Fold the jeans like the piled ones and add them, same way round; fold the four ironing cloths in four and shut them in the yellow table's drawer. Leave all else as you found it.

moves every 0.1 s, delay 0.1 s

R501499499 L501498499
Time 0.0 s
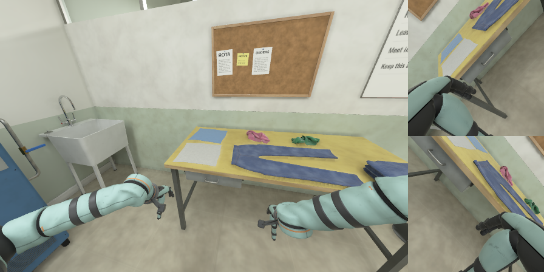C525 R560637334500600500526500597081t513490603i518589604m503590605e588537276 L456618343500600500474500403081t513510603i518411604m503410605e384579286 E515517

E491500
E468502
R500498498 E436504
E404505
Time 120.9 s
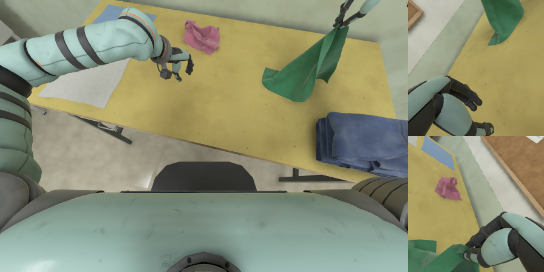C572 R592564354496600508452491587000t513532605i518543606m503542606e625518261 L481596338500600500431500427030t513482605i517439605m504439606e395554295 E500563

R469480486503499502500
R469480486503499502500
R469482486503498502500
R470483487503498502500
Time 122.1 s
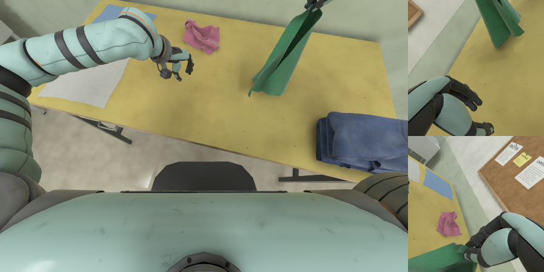C572 R556546340487597523449474582000t513532605i518544606m503542606e624513257 L481595338500600500431500427030t513482605i517439605m504439606e395554295 E500563

hold
hold
R499498498
hold
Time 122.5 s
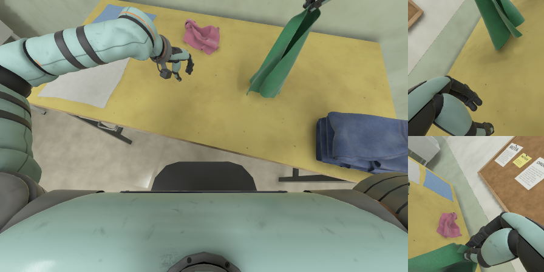C572 R556546340487597522449474582000t513532605i518544606m503542606e624512257 L481595338500600500431500427030t513482605i517439605m504439606e395554295 E500563

hold
hold
R500499499
hold
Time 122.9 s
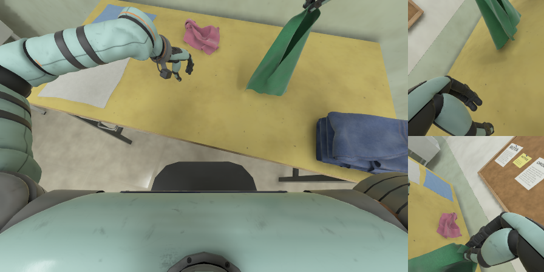C572 R556546340487597522449474582000t513532605i518544606m503542606e624512257 L481595338500600500431500427030t513482605i517439605m504439606e395554295 E500563

hold
hold
hold
hold
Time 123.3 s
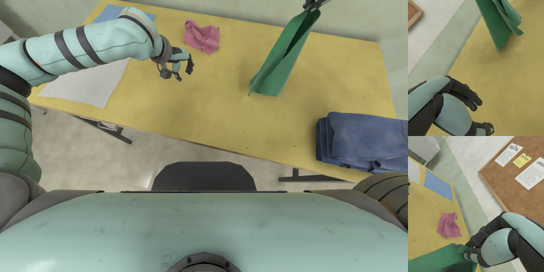C572 R556546340487597522449474582000t513532605i518544606m503542606e624513257 L481595338500600500431500427030t513482605i517439605m504439606e395554295 E500563

hold
hold
hold
hold
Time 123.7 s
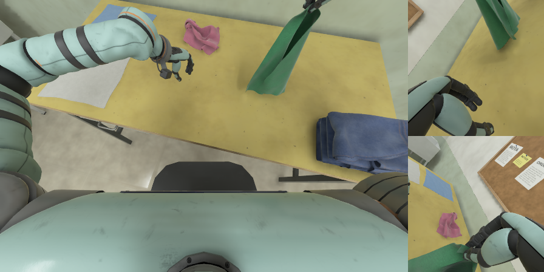C572 R556546340487597522449474582000t513532605i518544606m503542606e624513257 L481595338500600500431500427030t513482605i517439605m504439606e395554295 E500563

hold
hold
hold
hold
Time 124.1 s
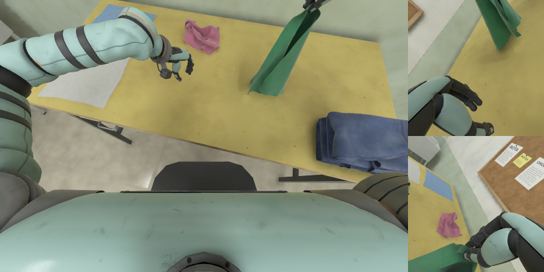C572 R556546340487597522449474582000t513532605i518544606m503542606e624513257 L481595338500600500431500427030t513482605i517439605m504439606e395554295 E500563

hold
hold
hold
hold
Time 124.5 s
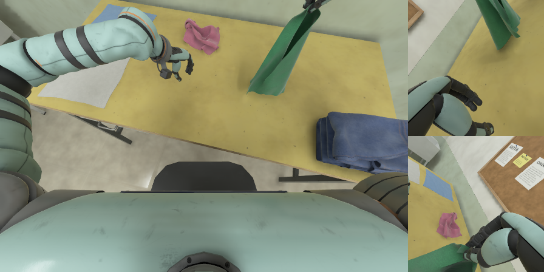C572 R556546340487597522449474582000t513532605i518544606m503542606e624513257 L481595338500600500431500427030t513482605i517439605m504439606e395554295 E500563

hold
hold
hold
L503499496503503499500
L507499492506507499500
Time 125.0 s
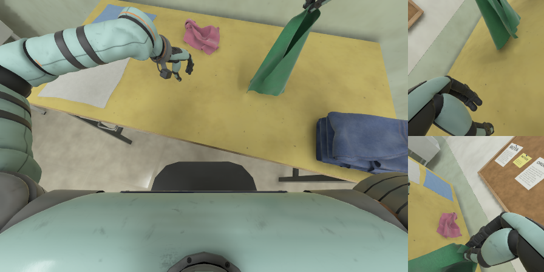C572 R556546340487597522449474582000t513532605i518544606m503542606e624513257 L481595338500600500431500427030t513482605i517439605m504439606e395554295 E500563

L509500491507508499500
L509500491507508499500
L510500490507509499500
L511500490508510499500
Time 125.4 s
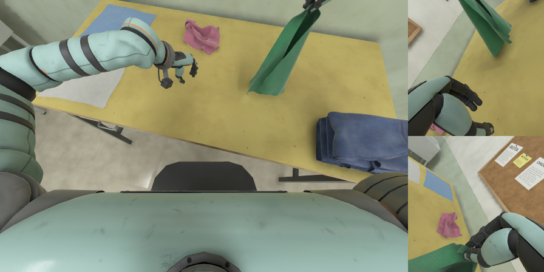C572 R556546340487597522449474582000t513532605i518544606m503542606e624513257 L485596335502600510424507436030t513482605i517439605m504439606e395557295 E500563

L512500489508510499500
L512501489509509499500
L512501490510510500500
L512501490510510500500
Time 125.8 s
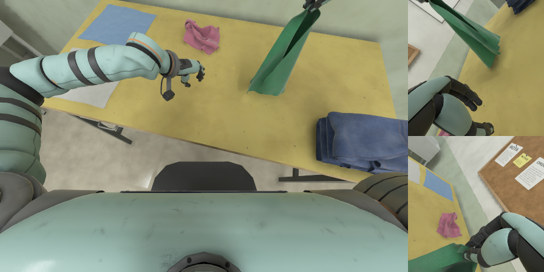C572 R556546340487597522449474582000t513532605i518544606m503542606e624512257 L490597331505597522415516449030t513482605i517439605m504439606e396561294 E500563

L513501489510510500500
L514501490510510500500
L514502490511510500500
L514502491512510500500
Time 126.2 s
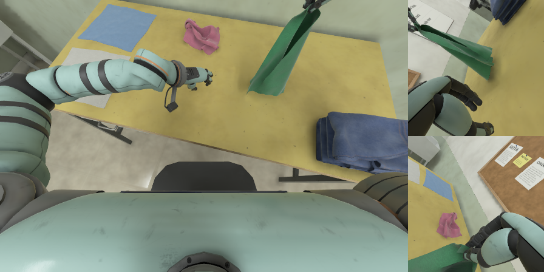C572 R556546340487597522449474582000t513532605i518544606m503542606e624512257 L496598327509593536409522466030t513482605i517439605m504439606e398566294 E500563

L514502491512510500500
L515502491512510500500
L515502493513510500500
L514502494513509500500
